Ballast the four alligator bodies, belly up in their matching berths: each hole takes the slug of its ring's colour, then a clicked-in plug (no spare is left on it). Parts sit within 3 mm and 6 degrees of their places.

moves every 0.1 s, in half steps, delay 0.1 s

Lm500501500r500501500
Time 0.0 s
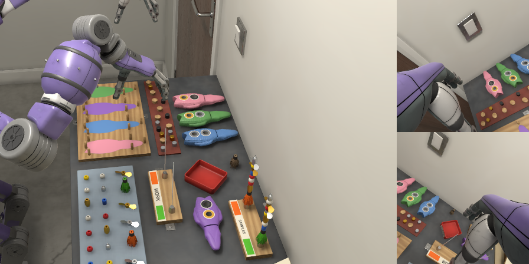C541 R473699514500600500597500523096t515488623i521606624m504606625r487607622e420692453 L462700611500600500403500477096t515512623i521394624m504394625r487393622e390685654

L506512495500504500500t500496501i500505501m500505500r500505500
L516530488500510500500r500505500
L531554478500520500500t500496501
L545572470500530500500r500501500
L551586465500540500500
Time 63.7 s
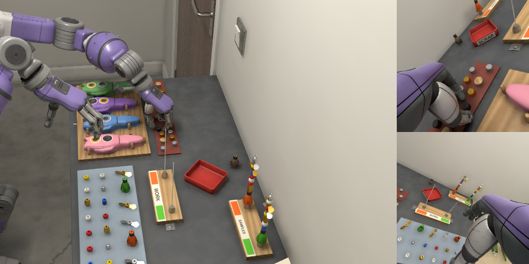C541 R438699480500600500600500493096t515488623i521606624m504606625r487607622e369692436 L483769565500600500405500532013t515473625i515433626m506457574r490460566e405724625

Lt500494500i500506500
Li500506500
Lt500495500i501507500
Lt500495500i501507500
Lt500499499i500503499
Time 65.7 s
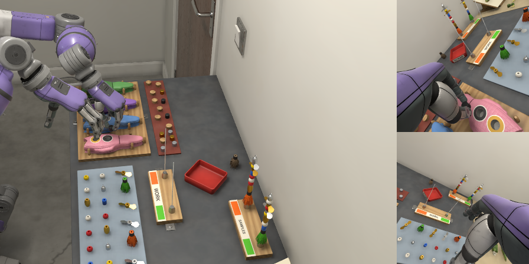C541 R438700479500600500600500493096t515488623i521606624m504606625r487607622e369692436 L447753544501600500405501532003t515466624i516442626m507456563r490458557e406720625

L495530497
hold
hold
hold
L500504500
L500508500
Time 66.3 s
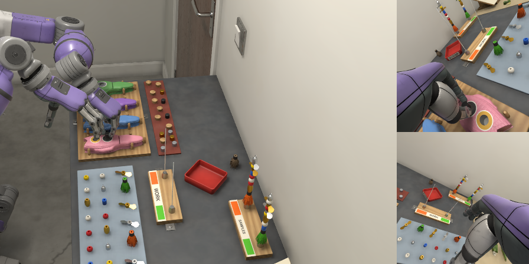C541 R438699480500600500600500493096t515488623i521606624m504606625r487607622e369692436 L446758543500600500405500532003t515466624i516442626m507455563r489457556e406723624

L500510500
L498510501
L498508501
hold
hold
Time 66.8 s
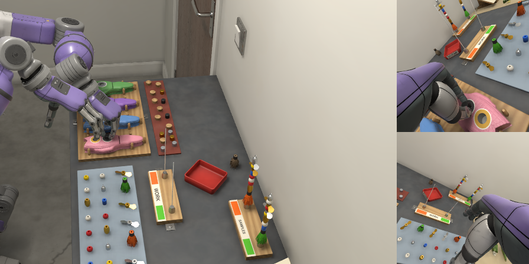C541 R438699480500600500600500493096t515488623i521606624m504606625r487607622e369692436 L446760543500600500405500532003t515466624i516442626m507455563r489457556e405724624

hold
Lt501494498i501506498
Lt501500500i500501500
Lt500501500i500499500
Lt500501500i500498500
Lt500502500i500498500
Lt500503500i500497500
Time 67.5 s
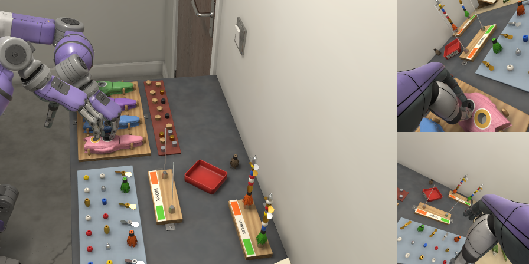C541 R438699480500600500600500493096t515488623i521606624m504606625r487607622e369692436 L446760543500600500405500532006t515468625i516440626m507455563r489457556e405724624

Lt500505500i499494500m500501505r500502504
Lm500501504r501503506
Lm500501507r501502507
Lr500500506
Lm500499504r500500504
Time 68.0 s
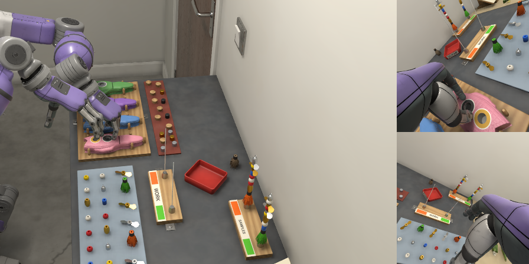C541 R438699480500600500600500493096t515488623i521606624m504606625r487607622e369692436 L446760543500600500405500532013t515473625i515434626m507456567r490460562e405724624

Lm499499503
L503488500
L504464502m500500502
L526454510
L565468525m500500502
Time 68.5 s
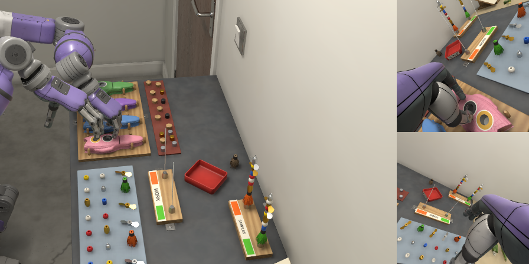C541 R438699480500600500600500493096t515488623i521606624m504606625r487607622e369692436 L446757543500600500405500532014t515473625i515433626m506456573r490460566e406723624

L602490539e504480505
L618508547e504486499
L625516549e507490487
L626522551e510494474
L615530547
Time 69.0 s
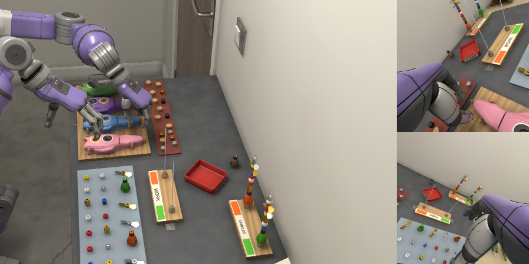C541 R438699480500600500600500493096t515488623i521606624m504606625r487607622e369692436 L470755553499600500405499532014t515473625i515433626m506456574r490460566e407718623

L601546541
L571556526
L535558513
L510546503
L500524500
